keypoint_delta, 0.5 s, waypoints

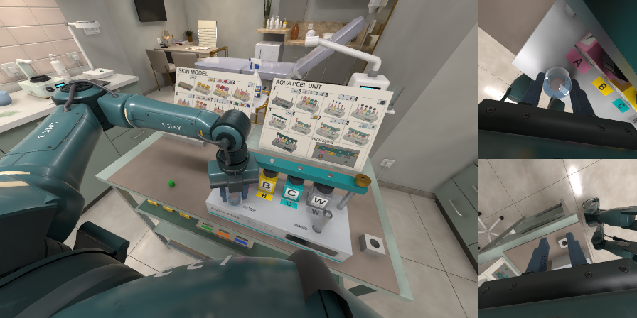R 444 246 90, 0 100 0, -52 0 -85, 31. L -12 370 249, 0 100 0, 99 0 15, 43. Base. Camera 471, 0 68 73, 100 0 0

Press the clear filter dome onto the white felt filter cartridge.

R501501499498499497502499505 L500500500512500503488500497 B500500500
